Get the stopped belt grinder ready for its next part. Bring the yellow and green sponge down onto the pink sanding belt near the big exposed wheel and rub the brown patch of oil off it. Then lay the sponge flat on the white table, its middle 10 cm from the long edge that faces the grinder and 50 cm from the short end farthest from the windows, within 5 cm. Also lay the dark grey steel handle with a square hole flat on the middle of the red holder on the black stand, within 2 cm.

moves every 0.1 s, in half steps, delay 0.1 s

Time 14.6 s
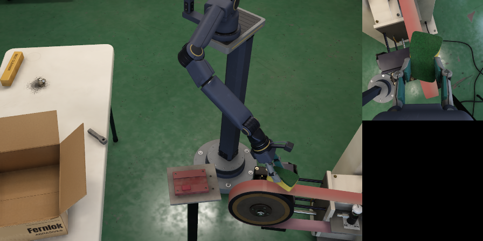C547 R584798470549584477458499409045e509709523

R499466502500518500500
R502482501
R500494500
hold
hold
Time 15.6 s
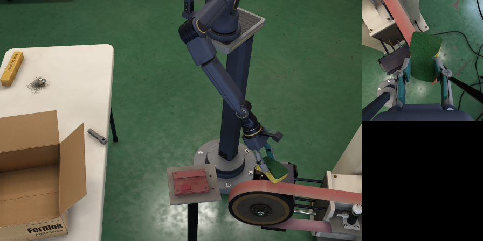C547 R572793476542584466437500422045e506692527

R426498532500528500500e402540557
R411496537500532500500
R403496539498536499500
R402498541498536499500
R402498541500536500500
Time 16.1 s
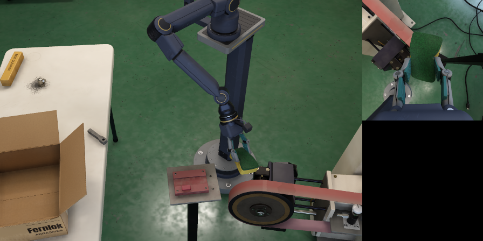C547 R547792486530583453416499446045e479702547

R401498543500536500500
R403500544500536500500
R403498544500538500500
R401498543500538500500e465502587
R401498543500536500500
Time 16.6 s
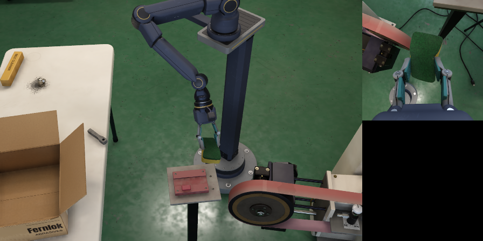C547 R520791498512583445402500479045e465706572

R400498544500536500500
R401498543500536500500
R401498543500536500500
R400498544500538500500
R403498544499538502500e500484561
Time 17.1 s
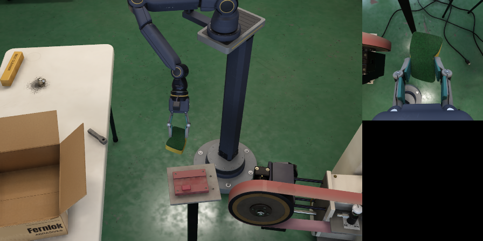C547 R492790510493583444401500514045e462705596

R403498544499536502500e503480553
R400498544500536500500e505478550
R400498544500538500500e506462529
R400496544499538502500e508448510
R402496545499536502500e509452505
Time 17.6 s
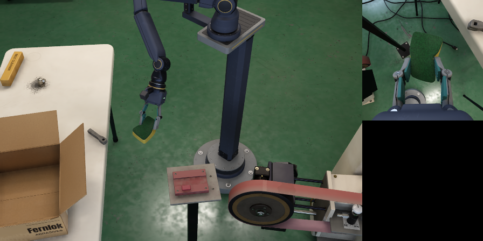C547 R464790522473582449412500547045e463696606

R402496545500536500500e507462504
R403496544500538500500e508464495
R402496545501538503500e507466488
R403496544501536503500e505472484
R402496545499536502500e505482489
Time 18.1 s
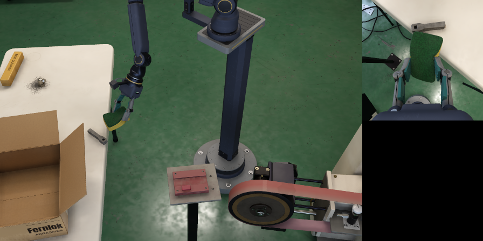C547 R437789535457582462434500575045e465686605

R402496545499536502500
R403498544500536500500
R406502543500536500500
R424518533501528503500
R445536520501520503500
